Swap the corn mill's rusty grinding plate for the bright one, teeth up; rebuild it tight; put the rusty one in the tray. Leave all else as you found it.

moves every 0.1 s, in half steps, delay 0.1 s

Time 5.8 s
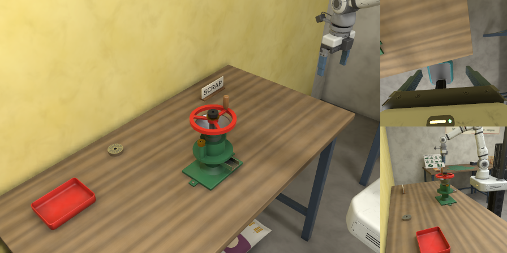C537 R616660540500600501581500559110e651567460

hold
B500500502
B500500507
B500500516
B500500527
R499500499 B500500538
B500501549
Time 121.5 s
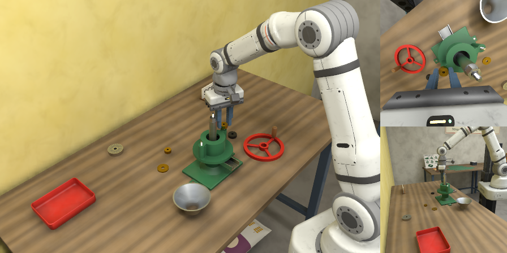C537 R522684496500600500407500464025e566577431

R500484500
R500464500
R499432499500508500500
R494408497500520500500
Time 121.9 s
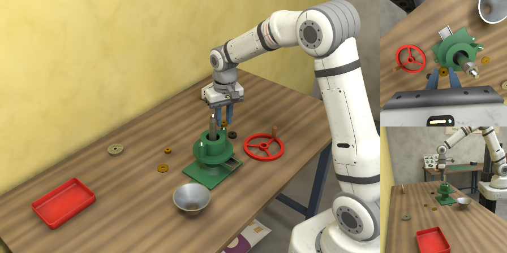C537 R522679496500600500406500465025e567575428

R483394491500540500500
R472398482500558500500
R457424475500568500500
R444458468500574500500
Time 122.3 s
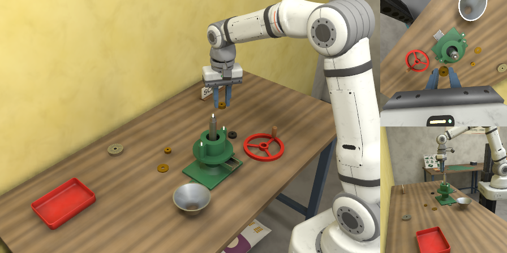C537 R518659493500600500400500495025e570572422

R434500461499582499500
R429530458499590499500
R429554458500598500500
R433566459501602499500
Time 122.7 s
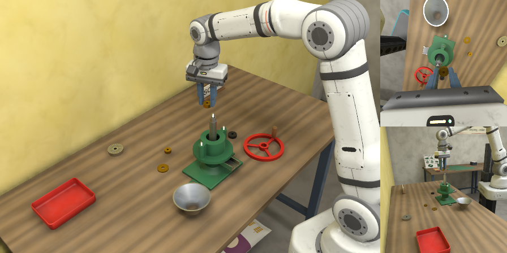C537 R504660486500600500414500552025e563574421

R438576462501604499500
R441580465500604500500
R443584466501606501500
R447588468501606501500
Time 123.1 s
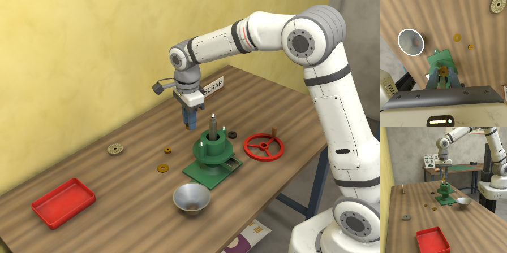C537 R492675478501600500470500595025e554578424

R448592466501606499500
R451598469500604500500
R452606471500592500500
R455612474501576501500
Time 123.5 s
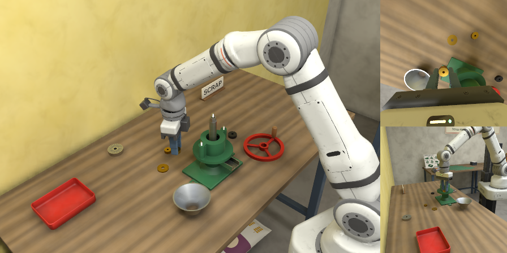C537 R481695471500600500541500591024e542586427

R466604480501550501500
R479590487500526500500
R492566494
R497544497500502500500
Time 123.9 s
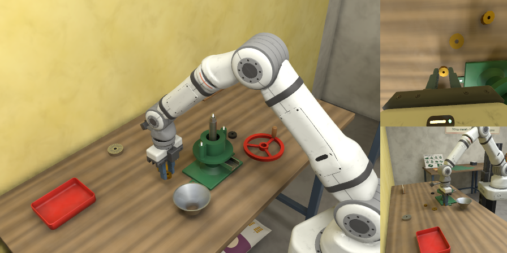C537 R475715468501600500567500574024e532596430

R501526499
R503514500
R501508501
hold
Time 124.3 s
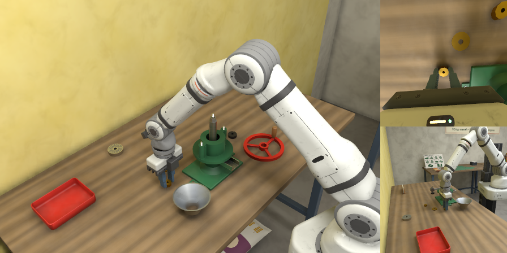C537 R475720468500600500567500574024e531597431

hold
R501504501
R501502501500500500510
R501500501500500500509
hold
R500498500
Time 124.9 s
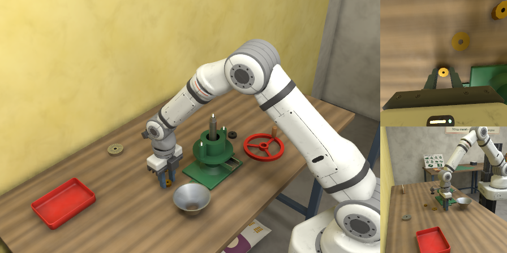C537 R475720468500600500567500574034e531597431

R500496500
R500484500
R500466500500502500504
R501440499497510497500
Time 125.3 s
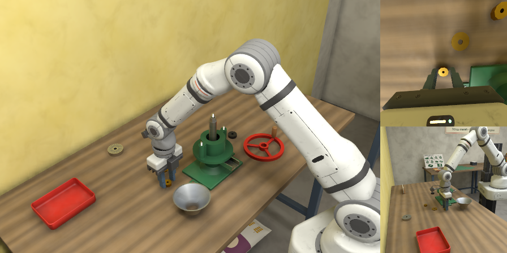C537 R475718468500600500567500574033e532595430

R503420500494522494517
R510406502486548488500
R514400503476574484522
R520400503468592484500
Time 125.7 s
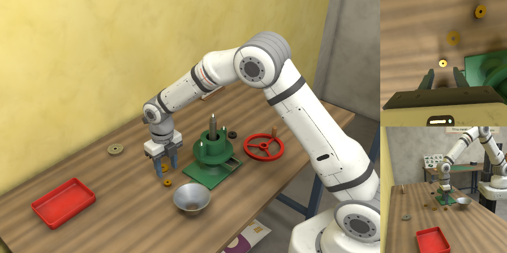C537 R476701468505600493583500556054e537590429

R525402506462598487522
R532406513461600494500
R538414522460600502520
R549428531462598509500
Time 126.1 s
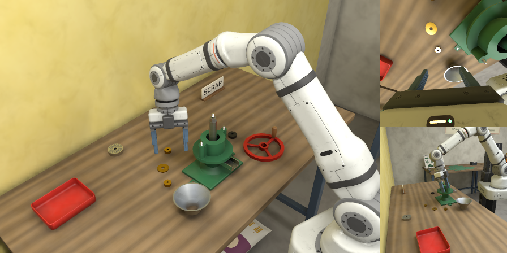C537 R482682470496594466600500491085e548586434

R556440538466592513510
R566458545476570512500
R571476548484546510500
R584500553491524505500
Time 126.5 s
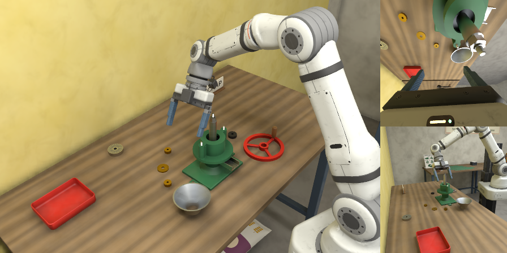C537 R494671478466584457578500438099e563580436

R592518556
R590534550
R573546538
R545552521
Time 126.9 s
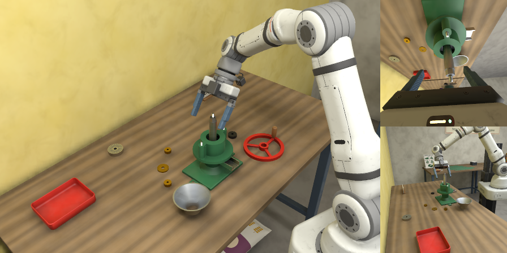C537 R513676489461582457574500433099e569581442

R518550505
R500540492
R493528487
R493514493
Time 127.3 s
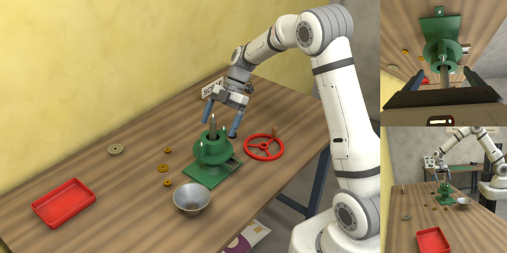C537 R515684489461582457574500433099e568583445

hold
R500500500
hold
hold
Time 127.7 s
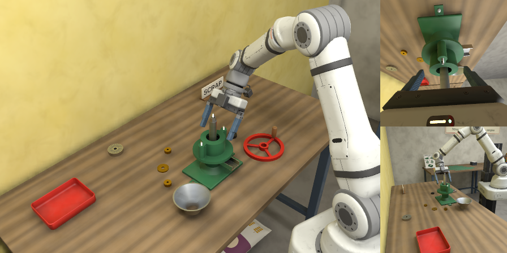C537 R515685488462582457574500433099e568584445

hold
R496510496500502500500
R490520490500504500500
R488530484500504500500
R485532484
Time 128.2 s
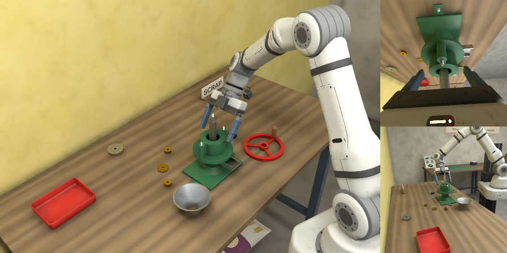C537 R513688487461582458573500431099e567584445

R486530486
R489522488
R494512494
hold
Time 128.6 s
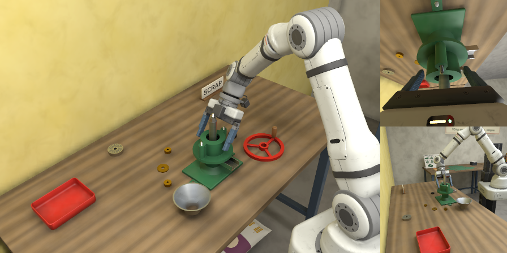C537 R511694484461582458572500431099e565585446

hold
R500498500500500500460
R500498500500500500460
R500500500500500500460
R500500500500500500460
